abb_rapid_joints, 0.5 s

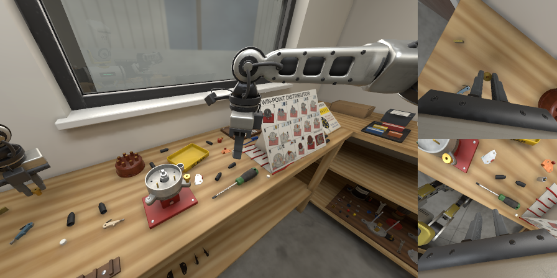R joints 126 48 -111 109 -65 89 -1, 400 -200 188, 0 0 -100, 84 -53 0, 25. L joints 109 50 -121 77 -87 71 61, 556 383 70, 19 16 -97, 58 -81 -2, 17. Torso joints 377. Base. Head -18 31. Camera 126 -27 414, 82 -26 -51, -31 -95 0
T_ROB_R: MoveAbsJ [126.5,47.7,-111.0,108.9,-65.1,89.4,-1.2], vmax, fine, tool0;
T_ROB_R: g_MoveTo 24.7;
T_ROB_L: MoveAbsJ [109.3,49.8,-120.9,76.9,-87.3,71.3,61.1], vmax, fine, tool0;
T_ROB_L: g_MoveTo 17.4;
Set_torso [376.9];
Set_base [0.0,0.0,0.0];
Set_head [-17.8,30.9];

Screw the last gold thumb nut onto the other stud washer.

T_ROB_R: MoveAbsJ [126.6,47.7,-111.0,108.8,-65.1,89.5,-1.2], vmax, fine, tool0;
T_ROB_L: MoveAbsJ [115.3,51.1,-119.7,96.6,-86.0,72.3,56.3], vmax, fine, tool0;
T_ROB_L: g_MoveTo 0.0;
Set_torso [376.0];
